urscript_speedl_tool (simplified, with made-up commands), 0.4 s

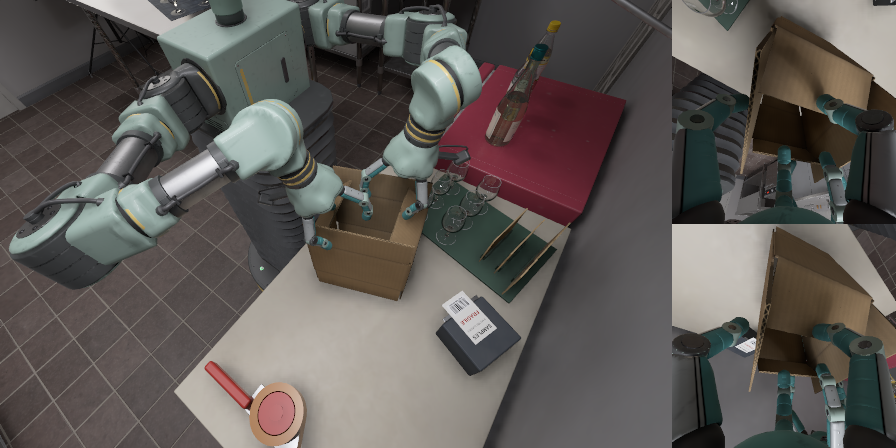R -23 482 326, 34 94 5, 47 -22 85, 82, tips 0 -52 147, 36 25 146, -45 26 147. L 84 483 384, -21 98 -1, 50 10 -86, 84, tips 0 49 147, 44 -26 147, -44 -25 146. Base. Camera 754, -5 83 55, 100 6 0

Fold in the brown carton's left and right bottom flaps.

right: speedl(in_tool([0.008, -0.040, -0.020, -0.03, 0.29, -0.49]), a=5)
right: rq_move(98)
right: set_thumb([0.000, 0.000, 0.000])
right: set_index([0.012, 0.001, 0.000])
right: set_middle([0.000, 0.000, 0.000])
left: speedl(in_tool([0.015, 0.001, -0.016, -0.13, 0.10, -0.45]), a=5)
left: rq_move(102)
left: set_thumb([0.000, 0.002, 0.000])
left: set_index([0.000, 0.000, 0.000])
left: set_middle([0.000, 0.000, 0.000])
set_base([0.000, 0.000, 0.000])
